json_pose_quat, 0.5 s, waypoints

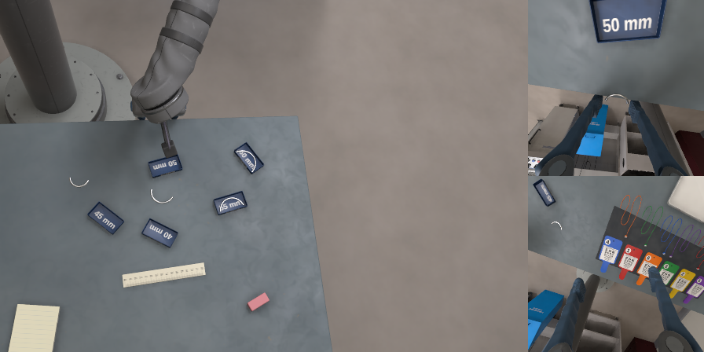R 420 -341 207, 0 0 -100, 2 -100 0, 124. L 522 75 5, -29 17 -94, -51 -86 0, 53. Camera 982 -226 1110, -18 34 -92, 60 78 17
{"right": {"position": [0.420, -0.341, 0.207], "rotation": [0.000, 1.000, 0.011, -0.001], "gripper": 0.124}, "left": {"position": [0.522, 0.075, 0.005], "rotation": [0.045, -0.949, 0.263, 0.166], "gripper": 0.053}}

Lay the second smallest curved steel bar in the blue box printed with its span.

{"left": {"position": [0.521, 0.075, 0.008], "gripper": 0.037}}
